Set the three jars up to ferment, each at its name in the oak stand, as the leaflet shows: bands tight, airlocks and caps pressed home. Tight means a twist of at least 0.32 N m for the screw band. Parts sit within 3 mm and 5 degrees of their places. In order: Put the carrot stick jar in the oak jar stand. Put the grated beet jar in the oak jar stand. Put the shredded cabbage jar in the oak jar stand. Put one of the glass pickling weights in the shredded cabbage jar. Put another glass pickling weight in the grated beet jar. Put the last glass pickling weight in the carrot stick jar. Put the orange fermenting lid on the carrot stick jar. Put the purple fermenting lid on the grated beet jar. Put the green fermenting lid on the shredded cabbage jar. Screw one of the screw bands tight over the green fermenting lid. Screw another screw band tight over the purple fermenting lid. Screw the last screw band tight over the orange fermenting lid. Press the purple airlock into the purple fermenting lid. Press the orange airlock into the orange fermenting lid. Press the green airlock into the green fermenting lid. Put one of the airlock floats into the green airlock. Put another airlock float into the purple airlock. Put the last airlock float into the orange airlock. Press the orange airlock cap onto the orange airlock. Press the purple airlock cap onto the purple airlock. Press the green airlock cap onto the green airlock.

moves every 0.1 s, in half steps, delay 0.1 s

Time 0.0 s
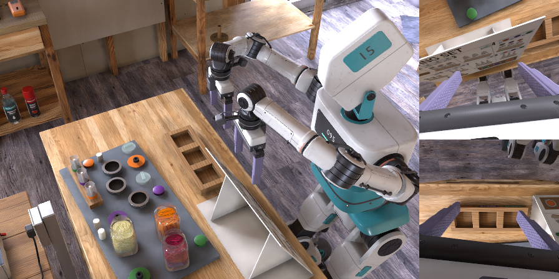C544 R507793595500600500531500405128e538759655 L525775515500600500468500595128e579726467

hold
R500496500 L500496500
R500484500e500484500 L500484500e500484500
R500468500e500466500 L500468500e500466500
R500454500e500456500 L500454500e500456500
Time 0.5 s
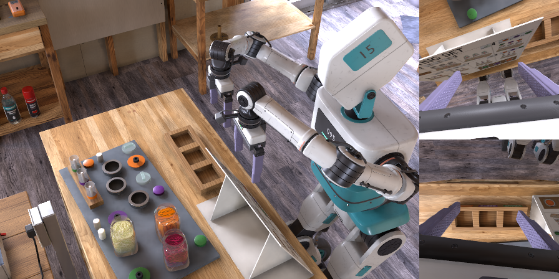C544 R507790595500600500531500405128e537757655 L525772515500600500468500595128e579725467

R500448500e498454498 L500448500e500454504
R500450500e498454498 L500450500e500456504
R500458500e500458500 L500458500e500458500
R500458500e500458500 L500458500e500458500
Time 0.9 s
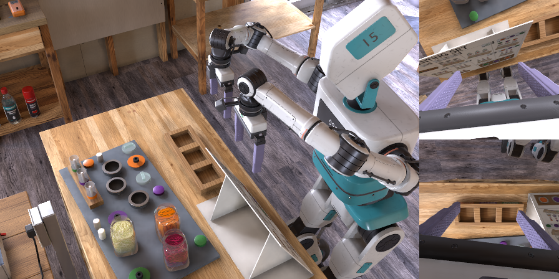C544 R507779595500600500531500405128e537747655 L525762515500600500468500595128e579715467

R500458500e500458500 L500460500e500458500
R500460500e500460500 L500460500e500460500
R500464500e500462500 L500462500e500462498
R500472500e502464504 L500472500e498464496
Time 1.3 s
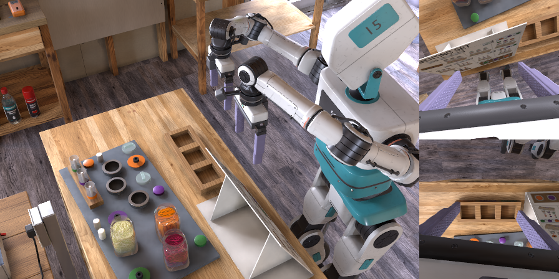C544 R507770595500600500531500405128e537738655 L525753515500600500468500595128e579706467

Re502478504 L500488500e500478496
R500498500 L500498500
hold
hold
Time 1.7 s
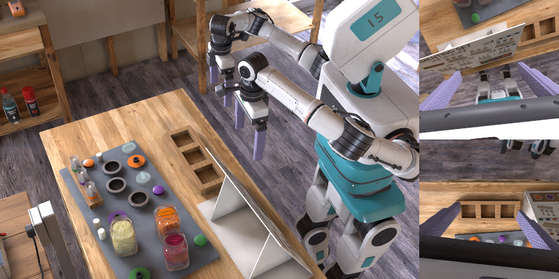C544 R507768595500600500531500405128e538733655 L525750515500600500468500595128e579701467

hold
R500482500e502484498
R500468500e504472496
R500462500e508464496
R500464500e508464494
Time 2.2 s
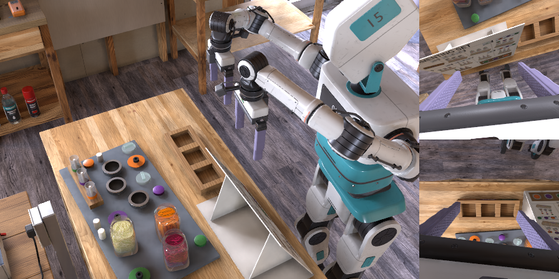C544 R507764595500600500531500405128e538730655 L525750515500600500468500595128e579701467

R500476500e506476496
Re502494500
hold
hold
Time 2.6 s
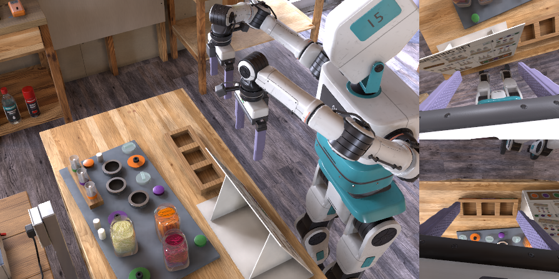C544 R507759595500600500531500405128e539725654 L525750515500600500468500595128e579701467

hold
B500500496
B500500488
B500500478
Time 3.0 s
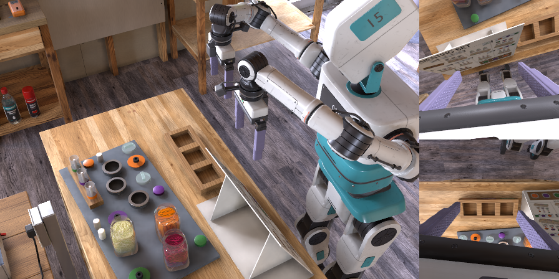C544 R507759596500600500531500405128e540725654 L524750516500600500469500595128e579701467

R500500502 B500500469
L500500502 B500500462
R500500502 L500500502 B500500454
B500500447
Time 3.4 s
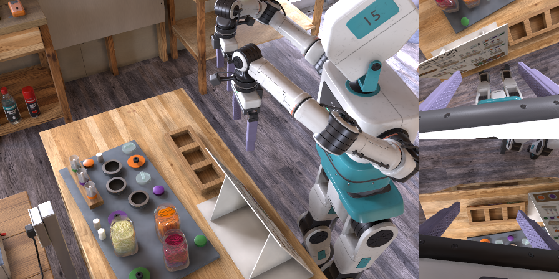C544 R512759608500600500521500402128e549726662 L521750527500600500479500598128e572701472

R502500502 B500500441
L500500502 B500500435
B500500430
B500500426
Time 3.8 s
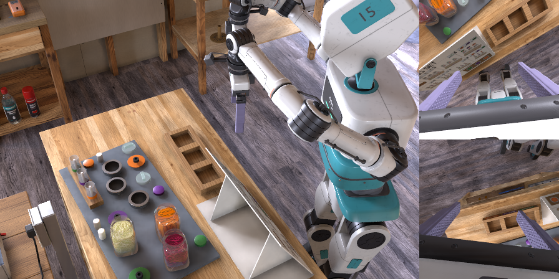C544 R524759629500600500502500400128e570726674 L518750548500600500498500600128e558701483

B500500423
B500500420
B500500419
B500500419
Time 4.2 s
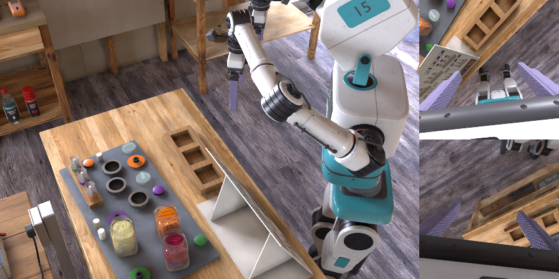C544 R545759652500600500478500402128e599726685 L519750574500600500522500598128e543701502

B500500420
B500500422
B500500424
B500500428
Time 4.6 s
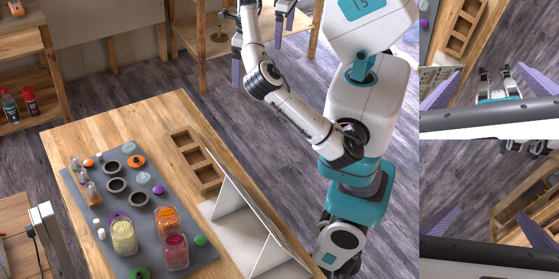C544 R571759669500600500455500411128e632726688 L527750600500600500545500590128e533701524

B500500432
B500500438
B500500444
B500500451
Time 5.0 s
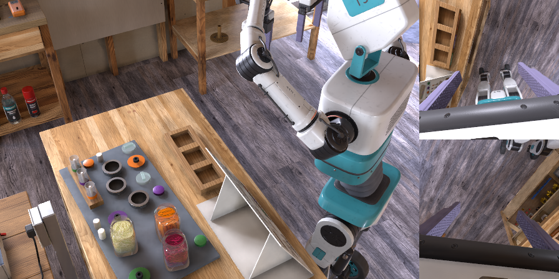C544 R596759678500600500438500421128e660726684 L539750619500600500562500579128e529701545

B500500458
B500500466
R498500500 B500500474
L498500498 B500500483
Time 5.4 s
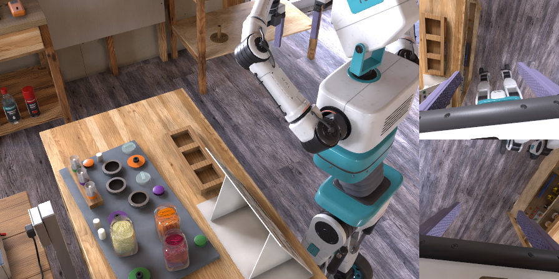C544 R611759681500600500429500430128e677726678 L547750629500600500571500571128e528701558

R496500500 B500500492
B506500499
B518500501
B533500500
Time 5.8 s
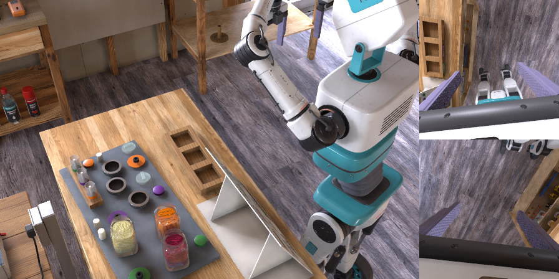C544 R612759682500600500428500431128e680726678 L548750631500600500572500569128e528701561

B546500499
B553500499
B554500499
B550500499
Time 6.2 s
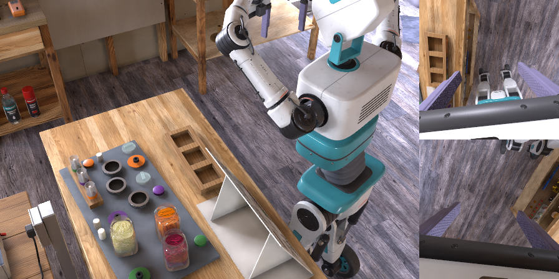C544 R598760697500600500427500431128e667725691 L533750647500600500572500569128e515701574

L502498498 B540500499
B526500500
hold
B500500503
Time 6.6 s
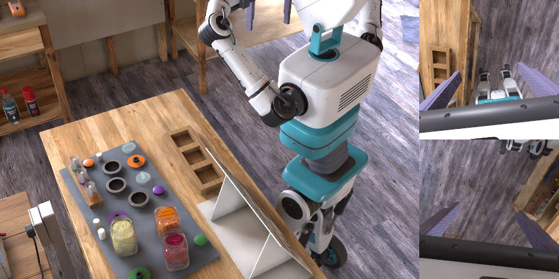C544 R587760709500600500427500431128e655725704 L522750659500600500572500569128e503701588

B498500508
B499500513
B500500519
B501500525
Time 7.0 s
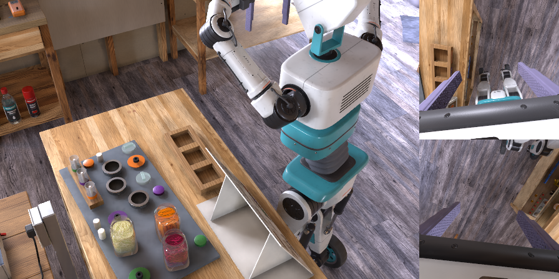C544 R584759708500600500429500429128e653725705 L521750656500600500570500571128e503701586

L500500498 B501500531
L498500498 B500500536
R498500500 B500500540
B500500545
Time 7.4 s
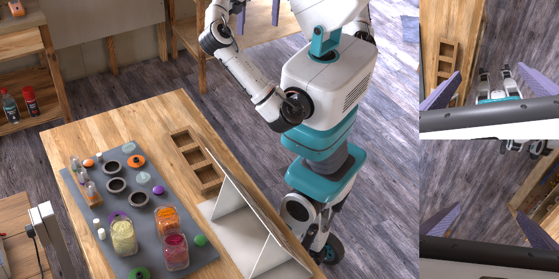C544 R572759705500600500437500422128e641725709 L514750647500600500563500578128e503701576

B500500550
B500500555
B500500559
B500500563
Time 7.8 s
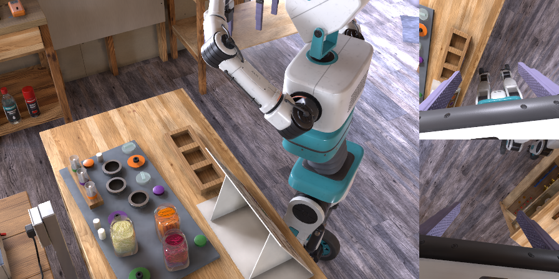C544 R552759699500600500450500413128e621725713 L505750632500600500550500587128e504701561

B500500567
R498500498 L500500498 B500500570
B500500573
B500500575
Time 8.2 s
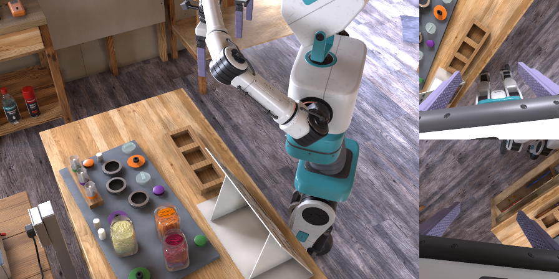C544 R529759686500600500469500405128e594725714 L496750610500600500531500595128e510701542

B500500578
B500500580
B500500582
B500500583
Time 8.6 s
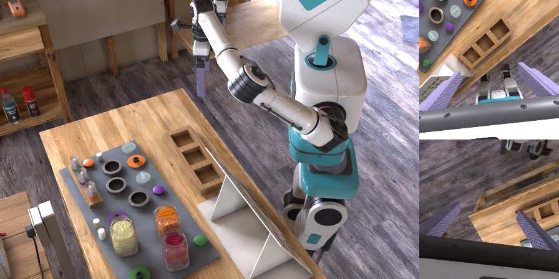C544 R506759665500600500493500400128e562725708 L492750584500600500507500600128e522701521

B500500584
B500500585
B500500585
B500500585
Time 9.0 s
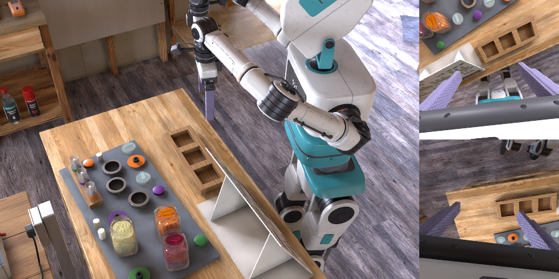C544 R487759637500600500519500402128e531725694 L495750556500600500481500598128e540701502

B500500584
B500500583
B500500581
B500500580
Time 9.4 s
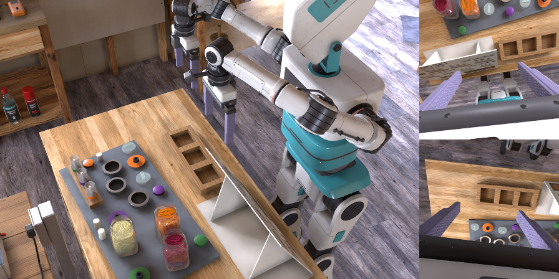C544 R477759606500600500543500410128e504725671 L505750529500600500457500590128e563701489

B500500578
B500500575
B500500572
B500500570
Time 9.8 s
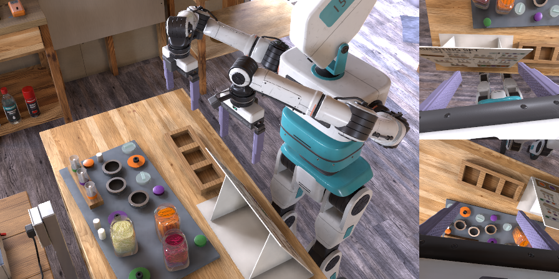C544 R475759576500600500563500422128e486725645 L520750508500600500437500577128e586701482

B500500567
B500500562
B500500558
R500500502 B500500554
